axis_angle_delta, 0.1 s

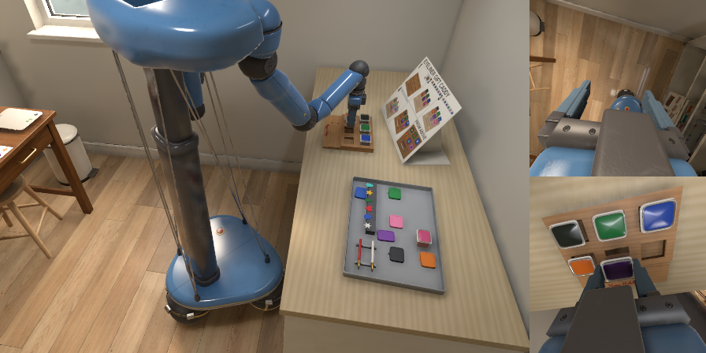R 602 -197 924, 0 0 -100, -77 -64 0, 51. L 245 497 962, 14 25 -96, 70 -71 -8, 94. Base. Camera -569 -1019 1840, 48 57 -67, 76 -65 -1

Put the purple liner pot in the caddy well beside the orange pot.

right position: -0.1 0.1 -1.8; gripper: 4.4
base: 0.0 0.0 0.0
